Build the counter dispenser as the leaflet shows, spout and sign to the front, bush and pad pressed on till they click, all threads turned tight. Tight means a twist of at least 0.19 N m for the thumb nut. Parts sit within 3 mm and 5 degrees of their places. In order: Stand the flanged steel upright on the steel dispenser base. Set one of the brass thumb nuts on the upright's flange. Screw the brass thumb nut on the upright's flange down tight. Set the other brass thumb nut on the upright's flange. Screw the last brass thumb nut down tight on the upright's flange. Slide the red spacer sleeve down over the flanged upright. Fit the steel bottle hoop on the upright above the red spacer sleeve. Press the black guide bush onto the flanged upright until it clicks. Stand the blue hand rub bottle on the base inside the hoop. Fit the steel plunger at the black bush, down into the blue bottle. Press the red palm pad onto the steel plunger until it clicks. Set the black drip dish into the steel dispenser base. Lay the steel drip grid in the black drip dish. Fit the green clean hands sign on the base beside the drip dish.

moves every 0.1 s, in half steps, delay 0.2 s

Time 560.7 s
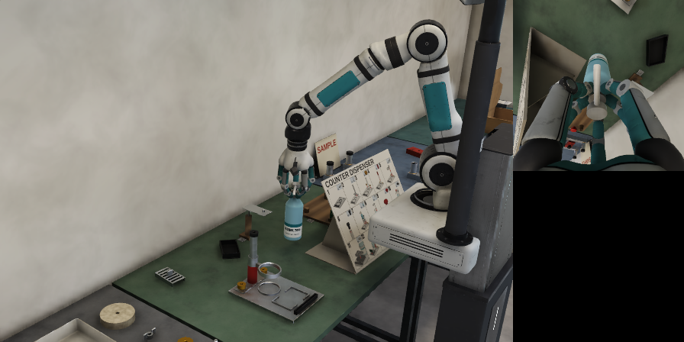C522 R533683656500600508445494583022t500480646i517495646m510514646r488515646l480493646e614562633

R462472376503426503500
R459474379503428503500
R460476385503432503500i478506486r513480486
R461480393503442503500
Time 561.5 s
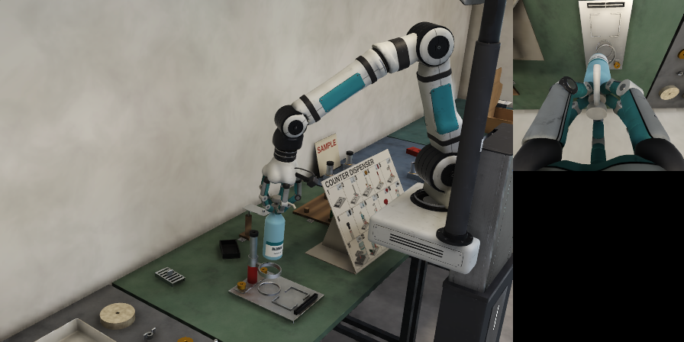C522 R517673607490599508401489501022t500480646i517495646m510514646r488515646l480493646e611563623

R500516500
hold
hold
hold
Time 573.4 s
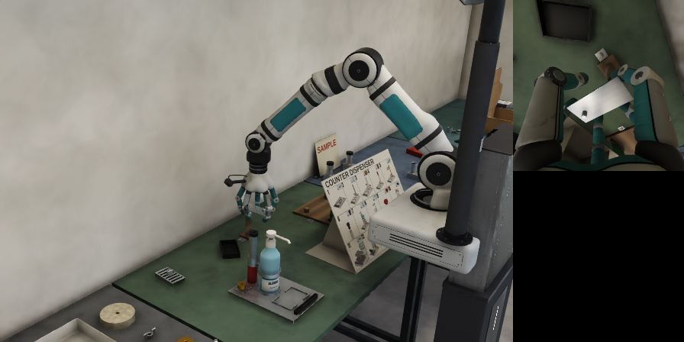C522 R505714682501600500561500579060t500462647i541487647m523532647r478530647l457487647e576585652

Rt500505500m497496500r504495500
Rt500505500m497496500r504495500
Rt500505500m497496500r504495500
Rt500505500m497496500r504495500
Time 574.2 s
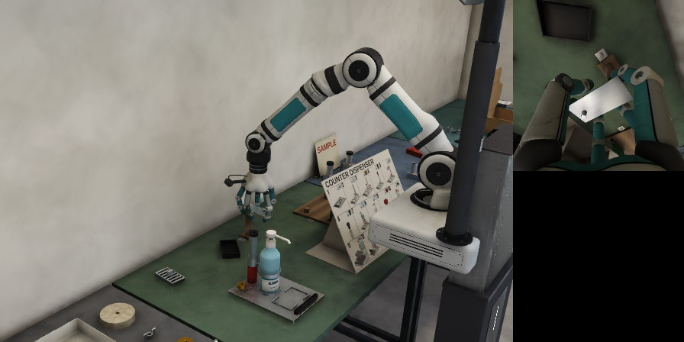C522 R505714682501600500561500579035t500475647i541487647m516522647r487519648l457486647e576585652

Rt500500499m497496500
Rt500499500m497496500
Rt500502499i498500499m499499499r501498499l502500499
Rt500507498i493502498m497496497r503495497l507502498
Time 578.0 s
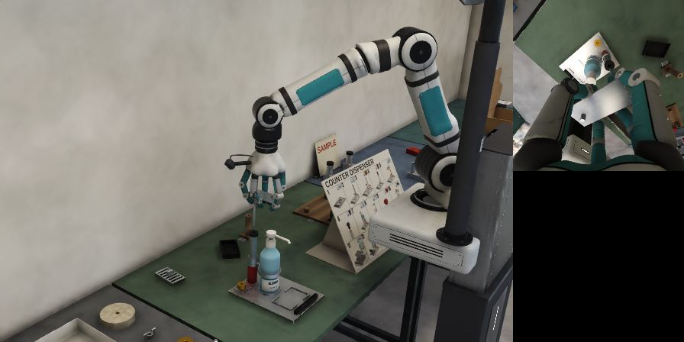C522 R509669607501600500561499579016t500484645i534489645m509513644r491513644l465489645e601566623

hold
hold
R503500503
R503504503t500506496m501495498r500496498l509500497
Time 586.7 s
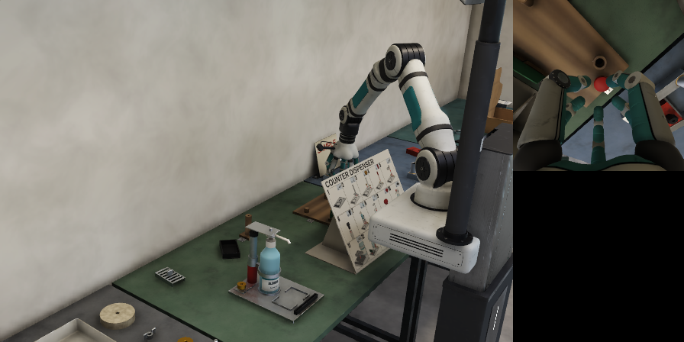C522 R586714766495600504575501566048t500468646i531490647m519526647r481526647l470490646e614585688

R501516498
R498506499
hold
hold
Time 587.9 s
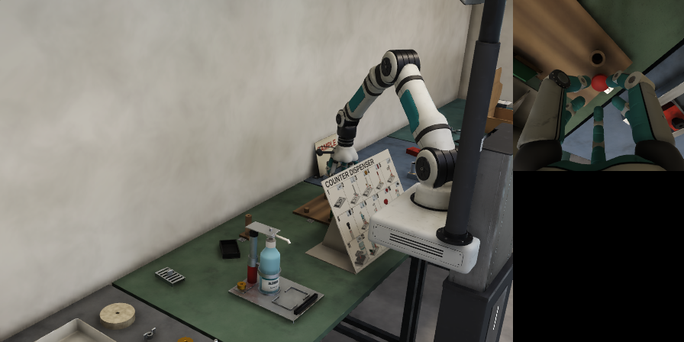C522 R587718767500600500575500566048t500468646i531490647m519526647r481526647l470490646e612591693

R502534507
R502544507500502500500
R502544504
R502540501
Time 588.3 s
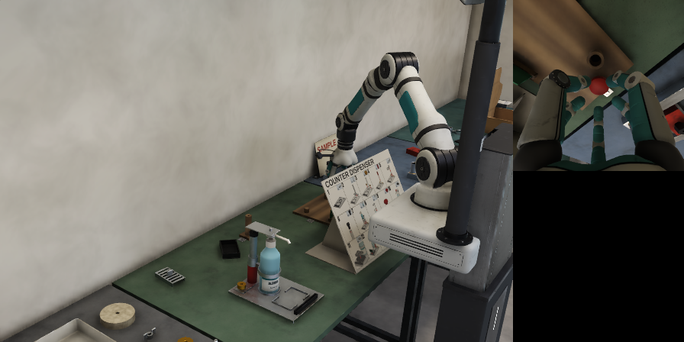C522 R588723768500600500575500566048t500468646i531490647m519526647r481526647l470490646e612593694

R501530498
R501516498
hold
hold
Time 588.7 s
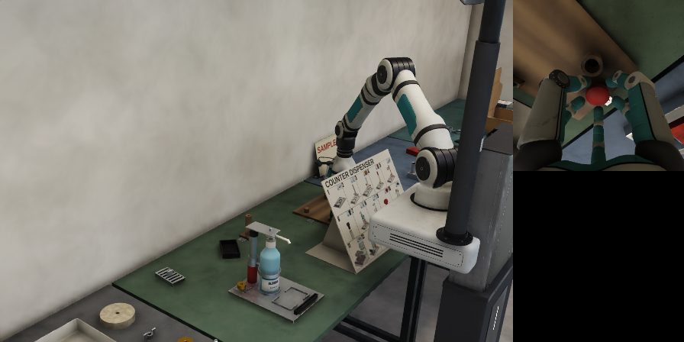C522 R588730769500600500576500565048t500468646i531490647m519526647r481526647l470490646e611598698

hold
Rt500503500i495501499m497496499r503496499l502501500
Rt500505500i494502499m497495499r503495499l504501500
Rm497495500r503495500
Rt500505500i495502500m497496500r503496500l504501500
Rt500505500i496501500m497496500r503496500l504501500
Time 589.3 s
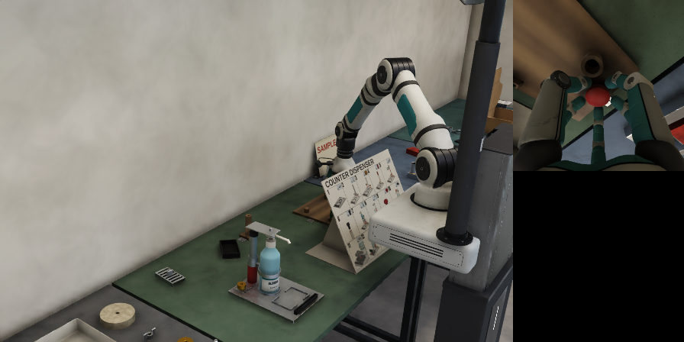C522 R588730769500600500576500565042t500470646i528491647m517523647r483523646l471491646e611598698

Rt500501500i496501500m497496500r501500500l504501500
Rt500501499i498500499m499498499r502498499l501500500
Rt500506497i492502496m495493496r506493496l507502497
Rt500511495i487505493m492489492r509487492l513504493
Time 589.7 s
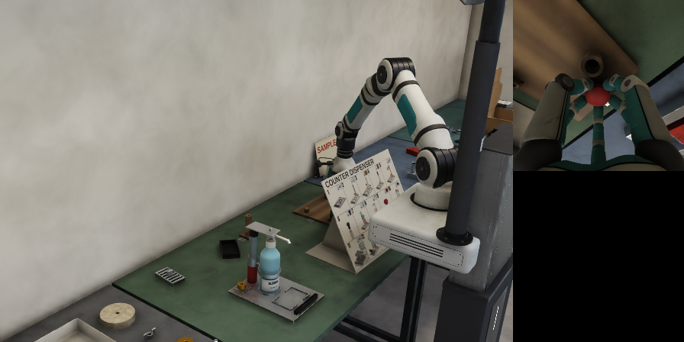C522 R588730769500600500576500565036t500473647i524492647m514520647r485521647l475492647e611598698

Rt500513494i484506492m490486491r511485491l516506492
R500500500
hold
hold
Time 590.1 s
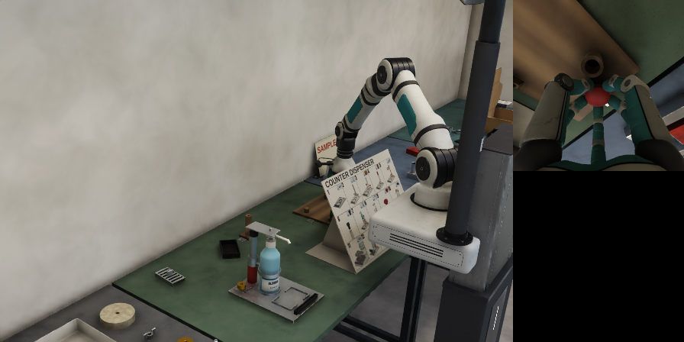C522 R588730769500600500576500565033t500474646i523493646m514519646r486519646l476492646e611598698

hold
R500486497
R496470492
R486460476
R473460454
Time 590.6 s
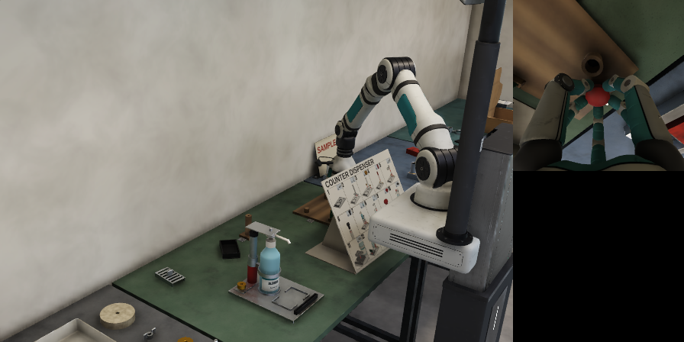C522 R587728768500600500576500565033t500474646i523493646m514519646r486519646l476492646e611598697

R459456430500498500500
R448454412500492500500
R443454402498476499500
R442456396498458499500
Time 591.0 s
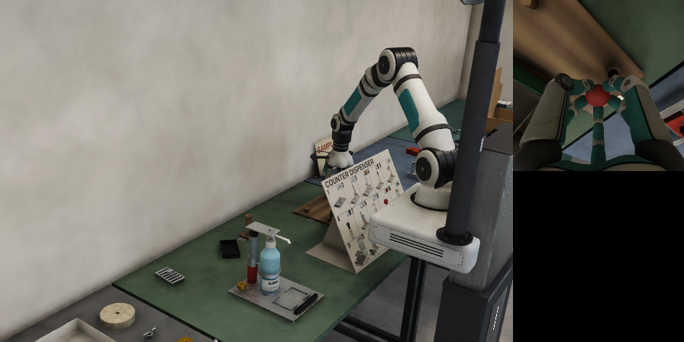C522 R580719757500600501575500566033t500474646i523493646m514519646r486519646l476492646e609589690

R444456395500448500500
R443458392500442500500
R443460392497438500500
R446460392497436500500
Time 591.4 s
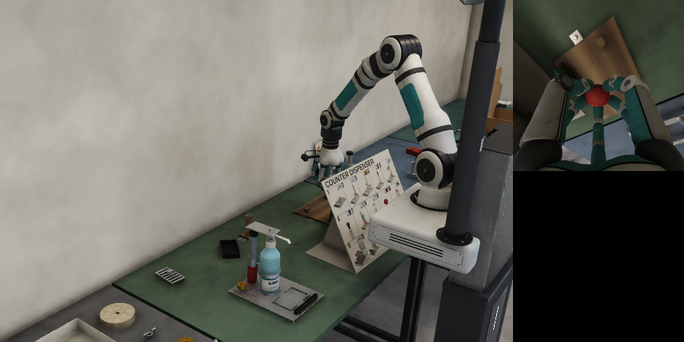C522 R568709735500600501551499586033t500474646i523493646m514519646r486519646l476492646e606577674

R448462393499438502500
R447462390499438502500
R449464389498440499500
R449464389498444499500
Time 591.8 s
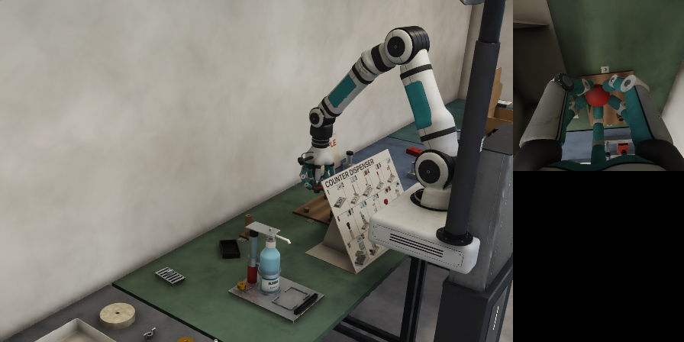C522 R556701712500600501507499600033t500474646i523493646m514519646r486519646l476492646e606569659

R450464390497446500500
R451464388497450500500
R453466387497456500500
R453466387499462502500
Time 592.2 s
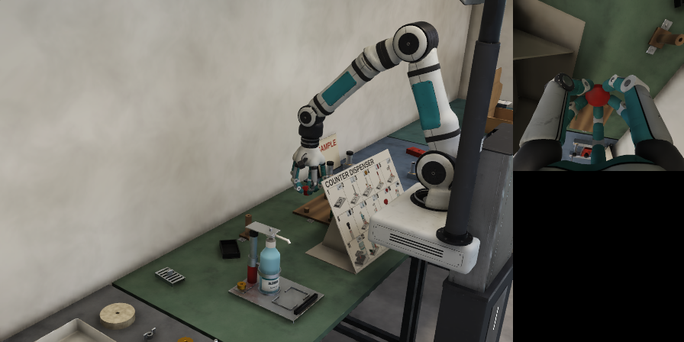C522 R545693688500600501466500594033t500474646i523493646m514519646r486519646l476492646e609565646

R453466387499472502500
R453468387497484500500
R454468385497494500500
R457468385
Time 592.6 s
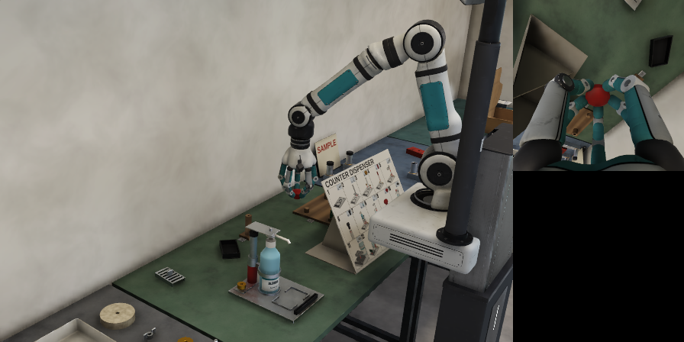C522 R535685663500600501444499583033t500474646i523493646m514519646r486519646l476492646e612563636

R458468383
R458470383
R458472383
R460472385
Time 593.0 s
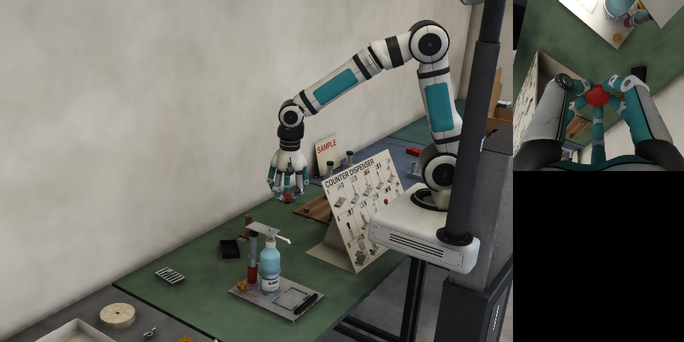C522 R526679639500600501443499582033t500474646i523493646m514519646r486519646l476492646e612562631

R464474389
R470478398
R477484420i485504492m491487493r509486492l516505492
R485492442
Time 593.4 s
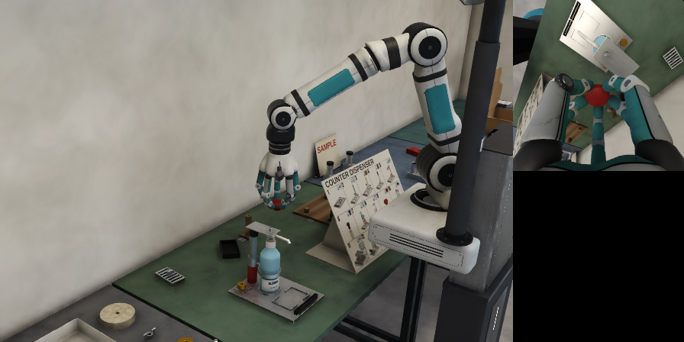C522 R518673614500600501443500582033t500474646i523493646m514519646r486519646l476492646e608563626

R494508469
R498520490
R502518501
hold
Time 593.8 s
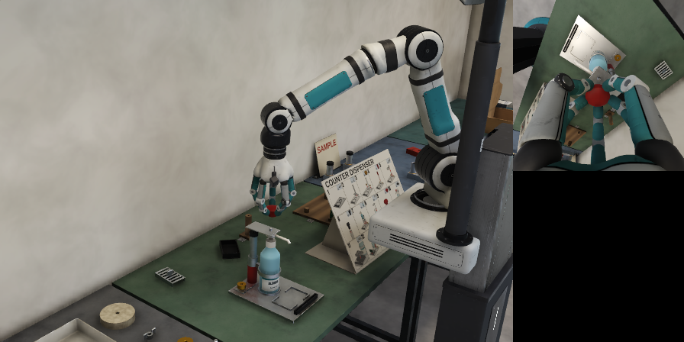C522 R515672603500600500443500582033t500474646i523492646m514519646r485519646l476492646e604565622

hold
hold
R502500501
hold
hold
R502500504
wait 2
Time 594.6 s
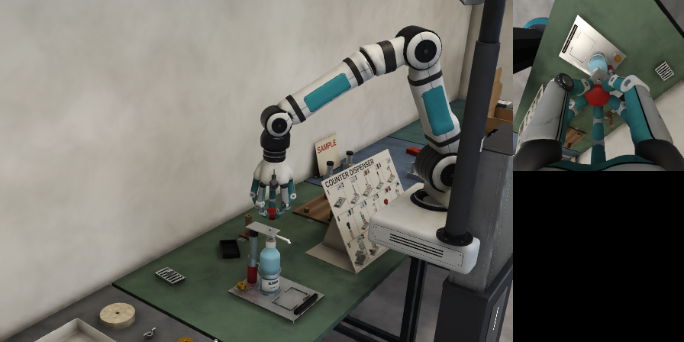C522 R515674603500600500443500582033t500474646i523492646m514519646r485519646l476492646e604565622

hold
R503504500
R500508500
R500512500
R500512500
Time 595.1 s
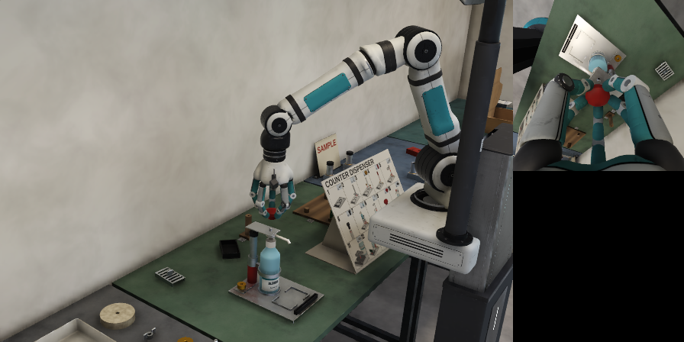C522 R515674604500600500443500582033t500474646i523492646m514519646r485519646l476492646e604565622

R500512500
R500510500
R502512501
R502512501
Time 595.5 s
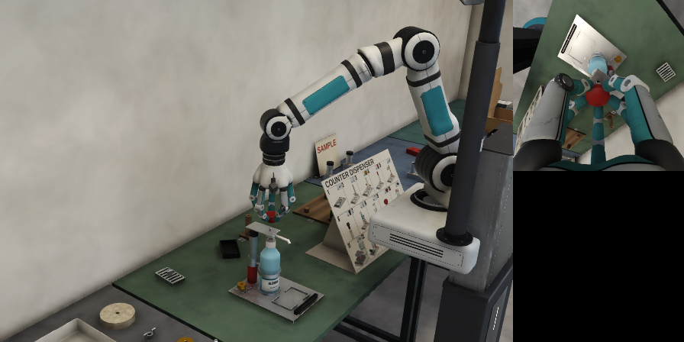C522 R514676603500600500443500582033t500474646i523492646m514519646r485519646l476492646e602565622

R500512500
R500512500
R500512500
R500510503
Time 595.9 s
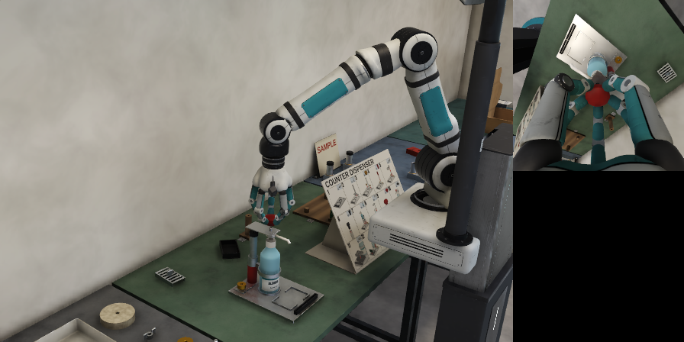C522 R514679603500600500443500582033t500474646i523492646m514519646r485519646l476492646e601566621

R502508501
R502508501
R502510501
R502514501
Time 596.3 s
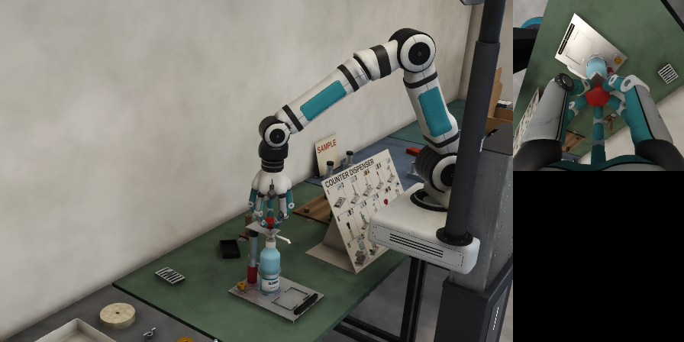C522 R514681603500600500443500582033t500474646i523492646m514519646r485519646l476492646e600566621

R502500501
hold
hold
hold
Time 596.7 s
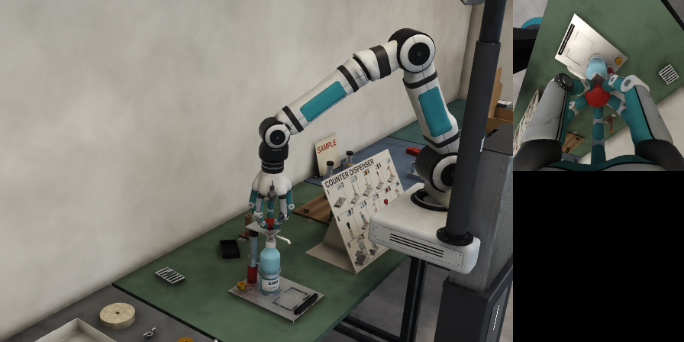C522 R514681603500600500443500582033t500475646i523492646m514519646r485519646l476492646e599567621

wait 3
R502504501
R502506501
hold
R503506503
hold
hold
R500502500i485504493r510487492l516506491
R500504500
R500502500
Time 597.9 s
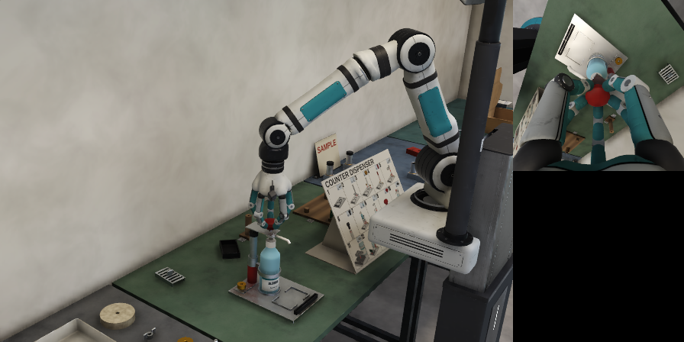C522 R514682603500600500443500582032t500475646i523492646m514519646r485519646l476492646e599567621

R500500503
R500502503
R502504504
R502506501
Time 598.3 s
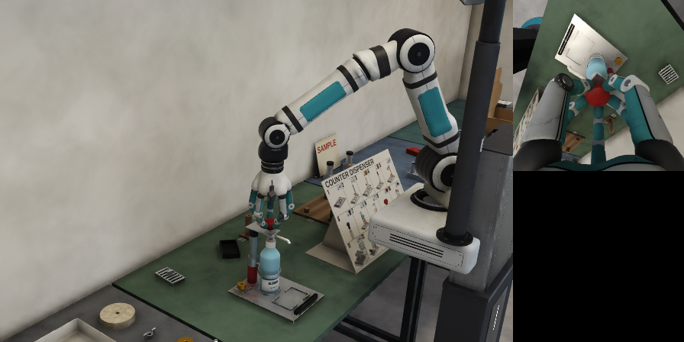C522 R514681603500600500443500582033t500475646i523492646m514519646r486519646l476492645e599567621

R502506501
R502508501
R499504504
R502498504
R503500503
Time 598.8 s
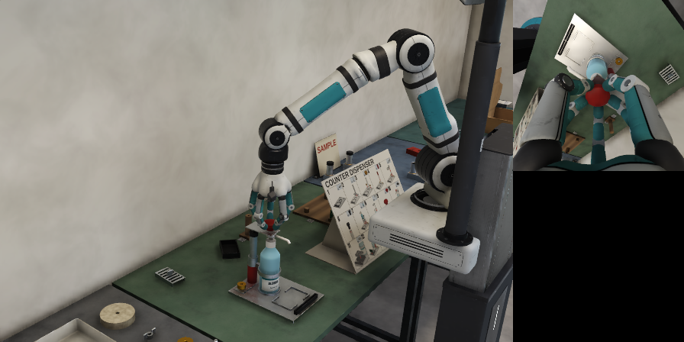C522 R514682603500600500443500582033t500475646i523492646m514519646r486519646l476492645e599567621

R503504500
R503506500i485505493m491486492r508486493l515505493
R502508501498500499500
R502508501
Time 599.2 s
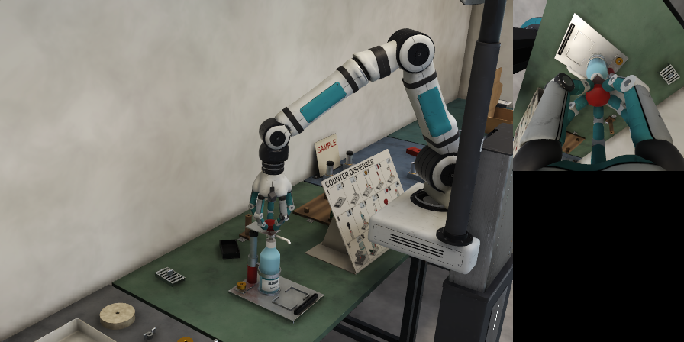C522 R514683603500600500443500582033t500475646i523492646m514519646r486519646l476492645e599567621

R502508501500500500500
R502510501
hold
hold
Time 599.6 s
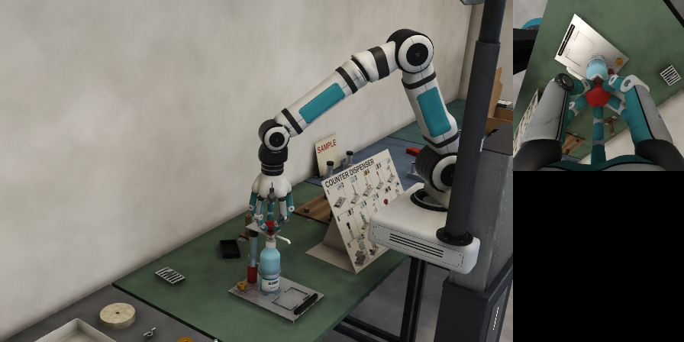C522 R514683603500600499443501582033t500475646i523492646m514519646r486519646l476492645e598567621

hold
R503508503500500497500
hold
R502500501500500500500
hold
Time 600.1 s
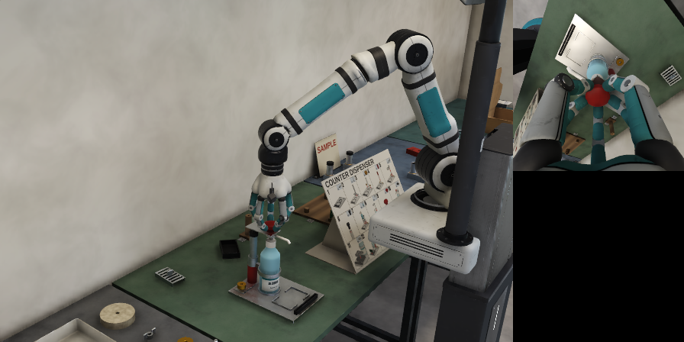C522 R514683603501600499443502582033t500475646i523492646m514519646r486519646l476492646e598567621

hold
R502502501
hold
Rt500515493i481506489m488483488r512483489l520507489
Rt500524487i469510480m481473478r519473479l531510479
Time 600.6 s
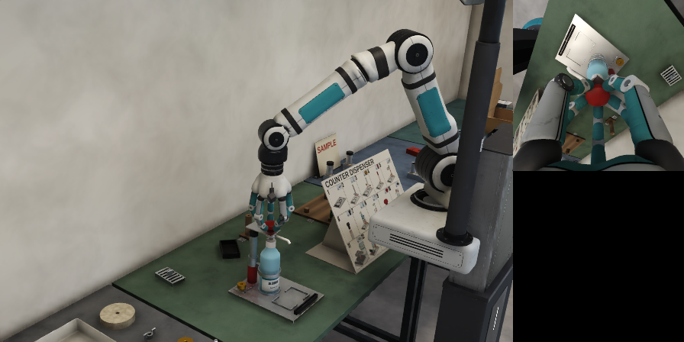C522 R514683603501600499443501582033t500475646i523492646m514519646r486519646l476492646e598567621

Rt500529481i463512471m477468469r523468471l537512471
R503504503500500503500t500529481i463512471
R505506504502500504500r523468471l537512471
R503510505
R503514505
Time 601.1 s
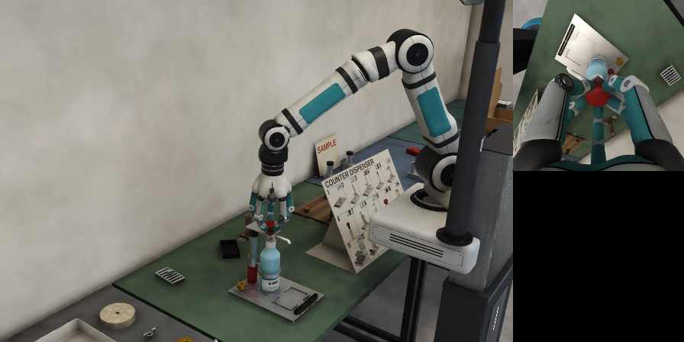C522 R514683603500600499443501582031t500476645i522493645m513518646r486519646l477492645e598567621

R502518504
R502522504
R502526504t500529482i463512471m477468470r524468470l537512473
R502530504
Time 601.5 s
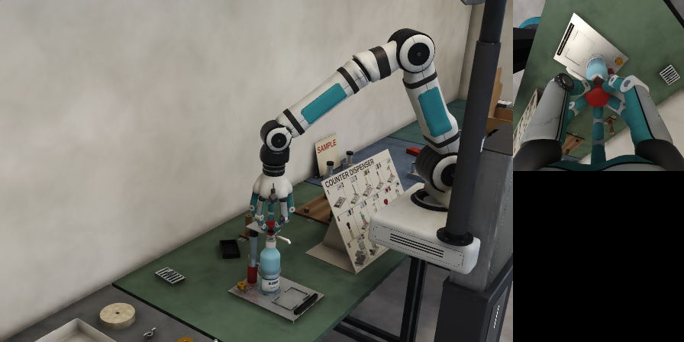C522 R514684603499600500443500582031t500475645i522493645m513518645r486519646l477492645e599567621

R500502503500500500500
hold
hold
hold
hold
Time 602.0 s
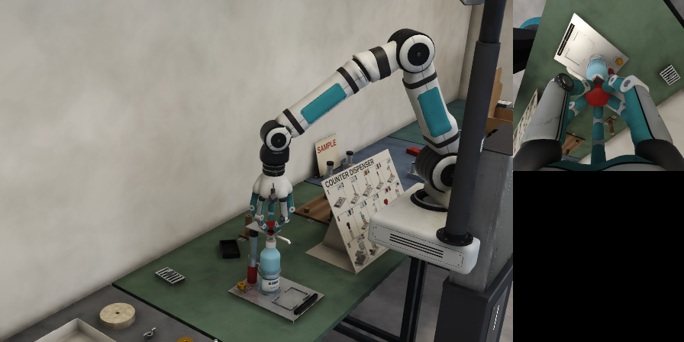C522 R514684603499600499443500582031t500475645i522493645m513518645r486519646l477492645e599567621

hold
R502502504
R502500504
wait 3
R503500505
hold
R503500505
hold
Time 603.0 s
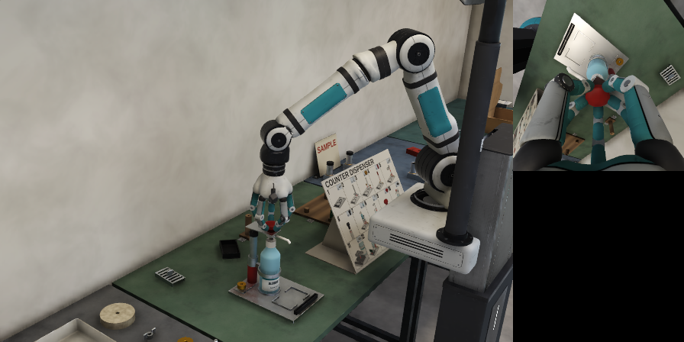C522 R514684604499600499443500582031t500475645i522493645m513518646r486519646l477492645e599567621

hold
hold
Rt500516492i479507488m487482488r513481488l521506489
Rt500500499i499500500m500499500r500499500l501500500
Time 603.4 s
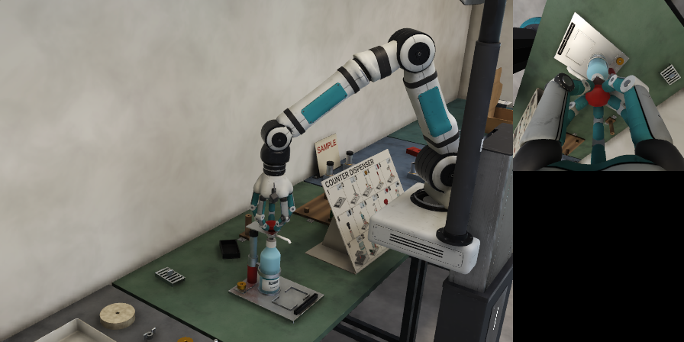C522 R515684604499600499443500582031t500475645i522493645m513518646r486519646l477492645e600566621

R500502503t500499500i501500500m501500500r500501500l499500500
hold
Rt500500499m500500499r500500499
Ri500500499m500501499r500500499l500500499
Rt500497500i503499500m502503500r498503500l497499500
Rt500497500i503499500m502503500r498503500l496499500
Rt500497500i503500500m501502500
